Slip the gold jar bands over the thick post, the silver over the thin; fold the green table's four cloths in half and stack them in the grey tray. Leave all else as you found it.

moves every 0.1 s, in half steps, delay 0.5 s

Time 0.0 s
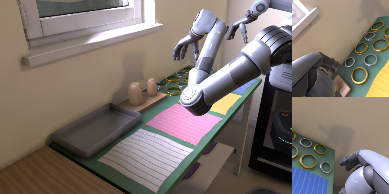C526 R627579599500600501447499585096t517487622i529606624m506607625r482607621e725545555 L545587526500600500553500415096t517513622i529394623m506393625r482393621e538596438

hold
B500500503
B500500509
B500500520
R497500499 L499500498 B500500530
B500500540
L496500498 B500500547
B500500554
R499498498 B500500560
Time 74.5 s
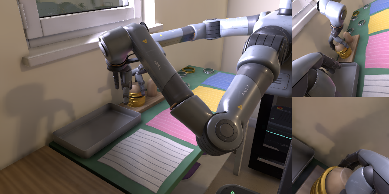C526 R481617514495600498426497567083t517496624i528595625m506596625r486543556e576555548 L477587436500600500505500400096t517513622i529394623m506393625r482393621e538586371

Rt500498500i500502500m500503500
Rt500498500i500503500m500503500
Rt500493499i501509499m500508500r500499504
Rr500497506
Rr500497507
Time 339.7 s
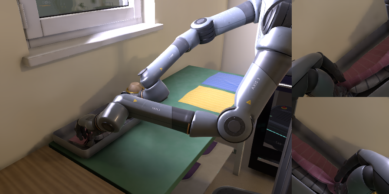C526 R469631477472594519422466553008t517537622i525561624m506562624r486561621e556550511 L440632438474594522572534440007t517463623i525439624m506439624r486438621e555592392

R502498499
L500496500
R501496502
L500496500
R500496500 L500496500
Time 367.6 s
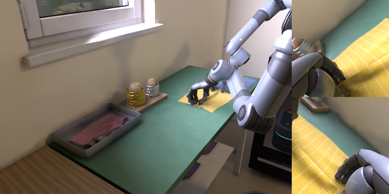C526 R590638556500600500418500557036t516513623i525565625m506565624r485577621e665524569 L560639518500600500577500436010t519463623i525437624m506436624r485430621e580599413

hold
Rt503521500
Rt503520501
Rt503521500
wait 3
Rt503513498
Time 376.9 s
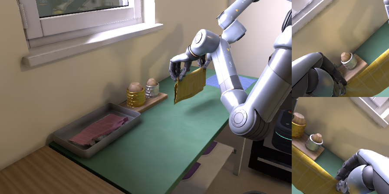C526 R563596528491599508426488566000t513545623i524555624m506559626r487551621e642508562 L530597495492599510567512427000t515456623i524445624m506445625r487450621e568593394

R452500440504506502500 L443498448504508502500
R455498441504508502500 L442498451504508502500
R458498446502508503500 L446500453502506503500
R461498451502506503500 L453500456501506502500
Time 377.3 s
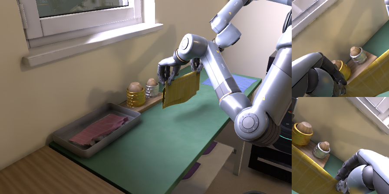C526 R553596515490599511430485570000t513545623i524555624m506559626r487551621e625512554 L517597484491599512562515423000t515456623i524445624m506445625r487450621e568590383

R468498458502506503500 L462498464503506501500
R473498467 L467498473501504502500
R481500476501502502500 L476500479501504502500
R488500484501502502500 L484498484
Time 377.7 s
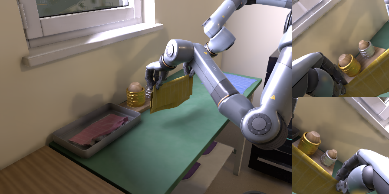C526 R542596501489598514435482574000t513545623i524555624m506559626r487551621e611516542 L505596472490598515556518419000t515456623i524445624m506445625r487450621e567585375

R495498491 L490498492
R499498498
hold
hold
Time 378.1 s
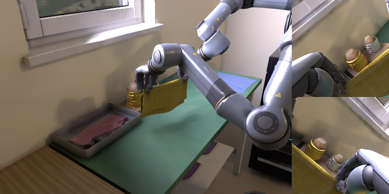C526 R535595492488598516438480576000t513545623i524555624m506559626r487551621e603518532 L495596464490598517553520417000t515456623i524445624m506445625r487450621e566582371

hold
hold
B505500507
B514500522
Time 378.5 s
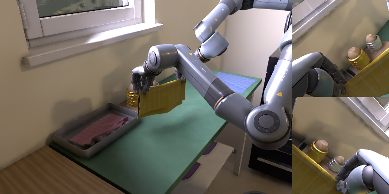C526 R533595489487598516439479577000t513545623i524555624m506559626r487551621e602519529 L493596462490598517552520417000t515456623i524445624m506445625r487450621e566581370

L497502499 B524501541
R494504501 B533502555
R492504498 B538502562
L495502496 B539502562
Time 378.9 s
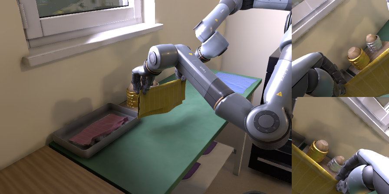C526 R533595489487598516439479577000t513545623i524555624m506559626r487551621e602519529 L493596462490598517552520417000t515456623i524445624m506445625r487450621e566581370

B536502558
B530502548
L504498500 B521501532
R505498501 B510500513
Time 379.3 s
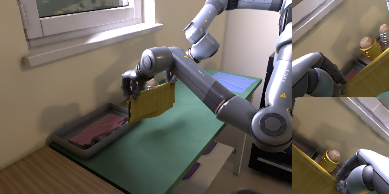C526 R518595480485598514429479568000t513545623i524555624m506559626r487551621e585519529 L482596448487598516563520425000t515456623i524445624m506445625r487450621e566581367

L505498504
R508496505
hold
L497500499
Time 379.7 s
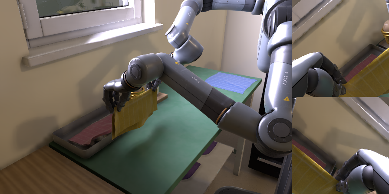C526 R500596466483598512419480555000t513545623i524555624m506559626r487551621e557519525 L470596428485598513574520436000t515456623i524445624m506445625r487450621e568581362

hold
hold
R503498501
hold
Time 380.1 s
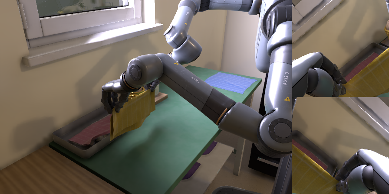C526 R500595466483598512419479554000t513545623i524555624m506559626r487551621e553519525 L470596428485598513575520437000t515456623i524445624m506445625r487450621e568581362

hold
hold
hold
hold
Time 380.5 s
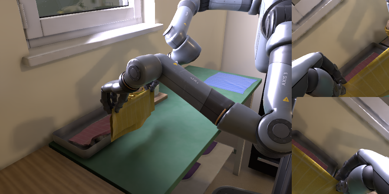C526 R499595466483598512419479554000t513545623i524555624m506559626r487551621e553519525 L470596428485598513575520437000t515456623i524445624m506445625r487450621e567581362

hold
hold
L500500500
hold
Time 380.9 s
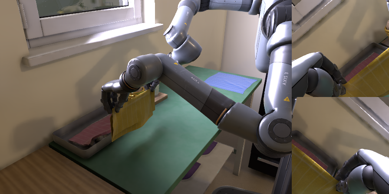C526 R499595466483598512419479554000t513545623i524555624m506559626r487551621e553519525 L470596427485598513575520437000t515456623i524445624m506445625r487450621e567581362

hold
hold
hold
hold
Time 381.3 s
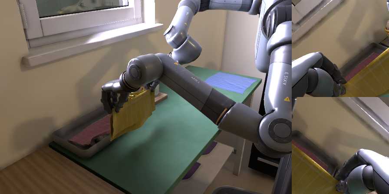C526 R499595466483598512419479554000t513545623i524555624m506559626r487551621e553519525 L470596427485598513575520437000t515456623i524445624m506445625r487450621e567581362

hold
hold
R490498506502500503500 L489498504502500503500
R479498508503500505500 L479498508503500505500
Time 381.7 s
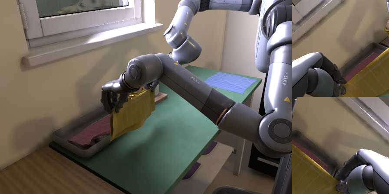C526 R499595466483598512419479554000t513545623i524555624m506559626r487551621e553519525 L470596427485598513575520437000t515456623i524445624m506445625r487450621e567581362

R468498510504500507500 L471496510506500506500
R462498514506500510500 L462496511508500509500
R454496516507500512500 L454496516510500513500
R448494517510500513500 L449496519511498514500
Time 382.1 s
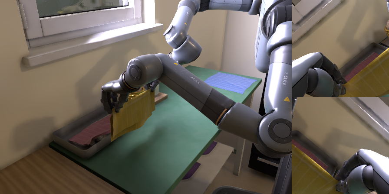C526 R499595466483598512419479554000t513545623i524555624m506559626r487551621e553519525 L469596428485598513575520437000t515456623i524445624m506445625r487450621e567581362

R441494522512500516500 L441496522511498514500
R436496525510500517500 L436496525512500516500
R433500528510500517500 L436500529512500516500
R434504530509498515500 L437504531511500514500
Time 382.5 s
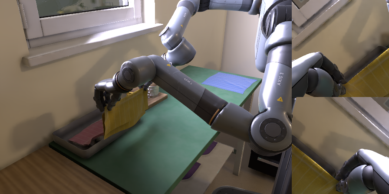C526 R491595468477596516420472554000t513545623i524555623m506559626r487551621e553519523 L462595430479596518573528438000t515456623i524445624m506445625r487450621e564582364

R436508534507498512500 L439508534509500511500
R440512536506500510500 L443512537508500509500
R442514539505500509500 L444514538507498508500
R445516537505498509500 L446516539507498508500
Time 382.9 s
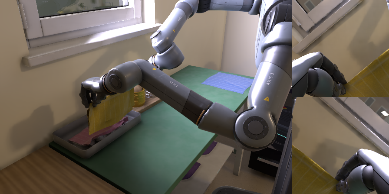C526 R477594474466591523425459551000t513545623i524555623m506559626r487551621e552519519 L448595436468591526570541441000t515456623i524445624m506445625r487450621e558583370

R451514534503500510500 L453514535505500509500
R457514530502500508500 L460512531504500507500
R466510525503498505500 L468510524505500504500
R472508519503500505500 L473508521505500504500
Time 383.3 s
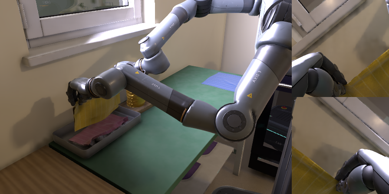C526 R463596481459587529428450548000t513546623i524555623m506559626r487551621e552523516 L434597443462587532566550444000t515456623i524445624m506445625r487450621e549583379

R479506515 L480506514
R486504511502500503500 L487504510
L494502506501500502500
hold
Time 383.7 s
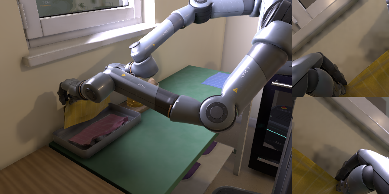C526 R452599489455584531431445547000t513546623i524555623m506559626r487551621e552529513 L424600451458583535564555446000t515456623i524445624m506445625r487450621e542582387

hold
hold
hold
hold
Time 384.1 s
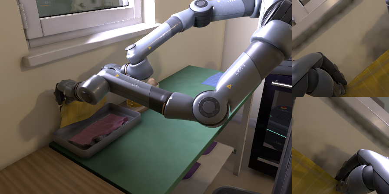C526 R448600492453582532432443546000t513546623i524555623m506559626r487551621e552532511 L419601454456582537563557447000t515456623i524445624m506445625r487450621e538580391

R500500500
hold
hold
hold
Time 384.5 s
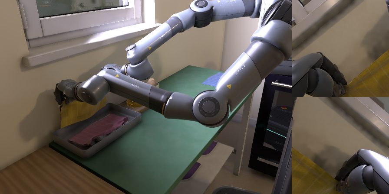C526 R448600492452582532432442546000t513546623i524555623m506559626r487551621e552532511 L420601454456582537563558447000t515456623i524445624m506445625r487450621e538580392

R500508500 L500508500
R500516500 L500516500
R502524499e505528504 L503524501
R505528497e506532506 L504528500
R508528498499500498500e505528504 L506528499499500498500
R510526494e507528508 L509524495
R512524493497500499500e505522504 L513524490498500497500
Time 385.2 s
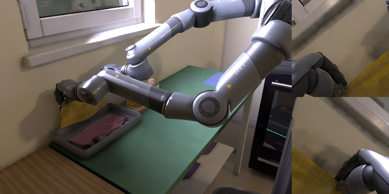C526 R448601492452582532432442546000t513546623i524555623m506559626r487551621e552533510 L420602454456582537563558447000t515456623i524445624m506445625r487450621e538580392

R513522490496500498500e504516502 L514522489496500498500
R516522488498500497500 L516522488496500498500
R518522487497500495500 L516522488497500495500
R516520488497498495500 L516520488497500495500
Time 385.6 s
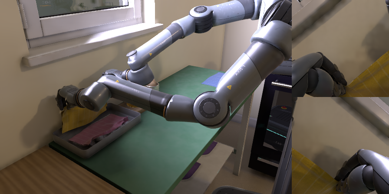C526 R449607491453582532432443546000t513546623i524555623m506559626r487551621e553539510 L420608453456582537563557447000t515456623i524445624m506445625r487450621e539581392

R516520488497500495500 L516520488495500496500
R518520487496500493500 L518520487494500494500
R518520487496500493500 L518520487496500493500
R519520489497500495500 L518518487497500495500
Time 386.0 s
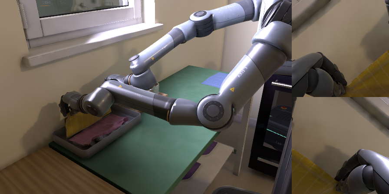C526 R452612489455584531431445547000t513546623i524555623m506559626r487551621e554543511 L423613451458584535564555446000t515456623i524445624m506445625r487450621e541583390

R518520487496500493500 L518520487495500496500
R518520487496500493500 L518522487494500494500
R518518487497500495500 L516518488494500494500
R520518486497500495500 L518518487496500493500
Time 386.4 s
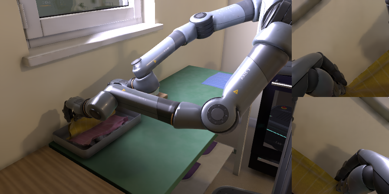C526 R456617486458587528428450548000t513546623i524555623m506559626r487551621e554545511 L427618448462587532566550444000t515456623i524445624m506445625r487450621e544584388

R520518486496500493500 L520518486496500493500
R519516484494500494500 L519516484495500496500
R520514483494500494500 L520514483495500496500
R521514485496500493500 L521514485496500493500
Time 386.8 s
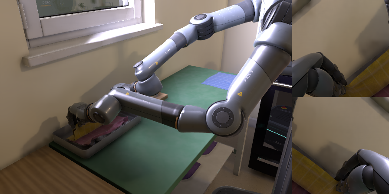C526 R460622483463589525426455550000t513546623i524555623m506559626r487551621e555546511 L431622445465589529568545443000t515456623i524445624m506445625r487450621e546585386

R521514488496500493500 L520512486496500493500
R516512488497500495500 L516512488495500496500
R511508491498500497500 L511508491496500498500
R507504496 L507504496
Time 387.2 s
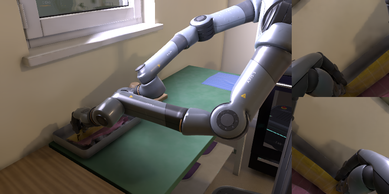C526 R464626480466591523424460551000t513546623i524555623m506559626r487551621e555548511 L435626442469592526570540441000t515456623i524445624m506445625r487450621e549586384

R503500498499500498500
R501500502
hold
hold
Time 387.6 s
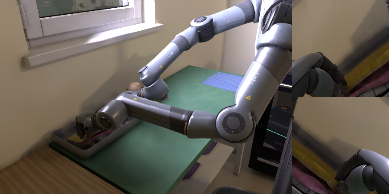C526 R468629477471594520422465552000t513546623i524555623m506559626r487551621e556549511 L440629439473594523572535440000t515456623i524445624m506445625r487450621e552586381

hold
hold
hold
hold
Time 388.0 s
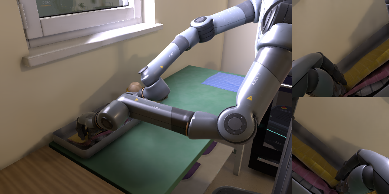C526 R469629476472594519422466552000t513546623i524555623m506559626r487551621e556549512 L441630438473594522572535440000t515456623i524445624m506445625r487450621e552587381

Rt509533481i499483492m500486493r500502500 Lt507466481i499517492m500512494r500499500
Rt506513492i500495497m500495496r499508500 Lt504486492i500506497m500502497r499492500
Rt504489500i501508501m500505499r499515500 Lt502510499i501492500m500491499r499488500
Rt504480501i501513501m500509499r499512500 Lt502518501i501487501m500488500r498483501
Rt504478502i501515502m500510500r499510500 Lt502521501i501486501m500488501r499489500
Rt501486501i501508501m500506500 Lt501514501i501492501m500494501r499493499
Rt500496500i500502500m500501500 Lt500505500i500498500r500498499
hold
Lt500499500
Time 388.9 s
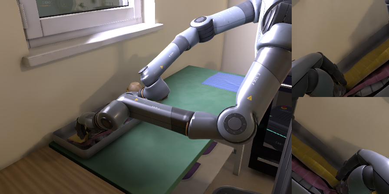C526 R469629476472594519422466552000t513544622i524556623m506560625r486558621e556549512 L440630438473594522572535440000t515457622i524444623m506442624r487444621e552587381

R501498502
R501496502 L500498500
L500496500
R500496500
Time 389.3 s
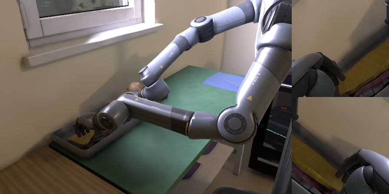C526 R469629476472594519422466552027t517525623i525568625m506568624r486568621e556549512 L440630438473594522572535440028t517476623i525431625m506431625r486432621e552587381

L500496500
R500494500 L502494499
R502492499 L502492499e502502503
R503488498 L503488498
R503484498 L503484498
